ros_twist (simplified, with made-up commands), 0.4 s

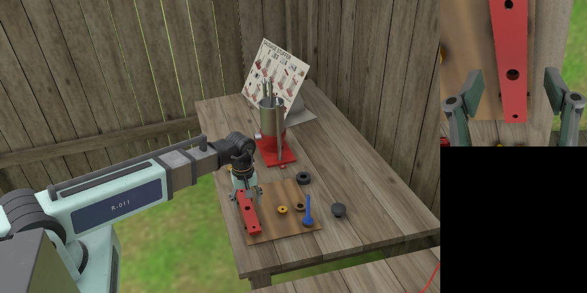R 318 -500 71, 0 0 -100, 1 100 0, 67. Base. Camera -569 -367 936, 82 -7 -57, -17 -98 -13

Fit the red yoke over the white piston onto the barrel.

twist: {linear: {x: 0.039, y: -0.005, z: -0.087}, angular: {x: 0.00, y: 0.00, z: 0.00}}
gripper: {position: 0.067}
cmd_vel: {linear: {x: 0.000, y: 0.000}, angular: {z: 0.000}}
